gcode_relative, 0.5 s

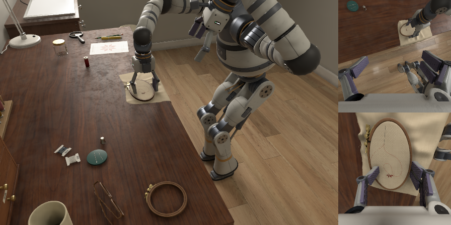R 469 80 20, 2 0 -100, -100 -8 -2, 80. L 339 290 278, 33 -28 -90, -29 -94 18, 120. Camera 647 992 627, -23 -74 -62, -95 30 0

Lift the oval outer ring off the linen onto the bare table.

T1 G91 G1 X-0.7 Y0.2 Z1.4 A0.3 B-1.7 C-0.1 S71.0
